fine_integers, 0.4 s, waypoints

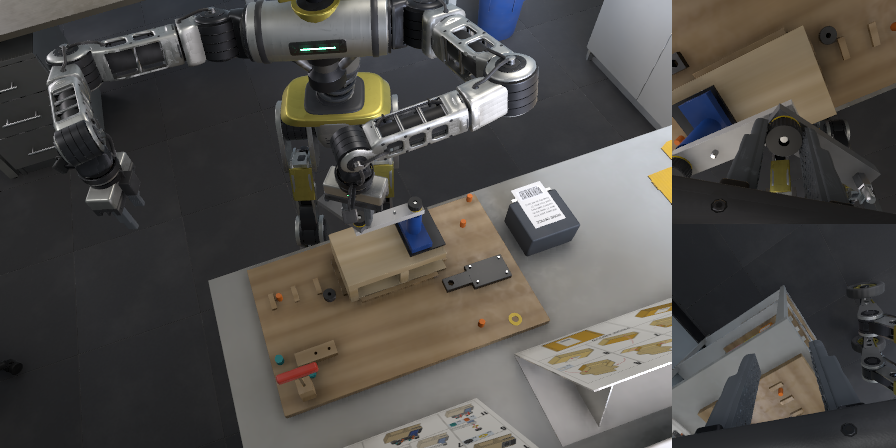R 431 -366 303, 0 0 -100, -100 0 0, 44. L 420 77 245, 0 0 -100, -31 -95 0, 29. Base. Camera 980 135 1109, -53 -10 -84, -3 99 -10
43081,-36614,30262,22249,-22164,-28,4370,42006,7671,24495,31019,-4914,-57,2862,0,0,0

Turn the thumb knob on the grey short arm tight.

43080,-36583,30252,22251,-22166,-23,4370,41975,7642,24536,25310,-18628,-60,2080,-1,1,2
